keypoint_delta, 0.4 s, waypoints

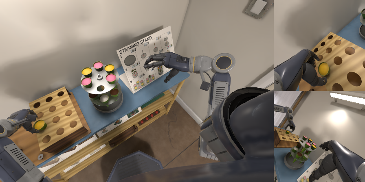R 87 421 363, -55 82 17, -78 -57 25, 96, tips 15 -12 123, 21 106 124, 4 106 125, -13 107 122, -28 104 102. L -478 587 195, 0 100 0, 46 0 -89, 44, tips 15 -6 124, 15 -87 125, 6 -43 74, -10 -40 66, -21 -39 59. Base. Camera 734, 0 84 54, 100 0 0

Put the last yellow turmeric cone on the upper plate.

R500500500 L501507500496500508504500493t500494500i500505500m500500500r500500500l500500499
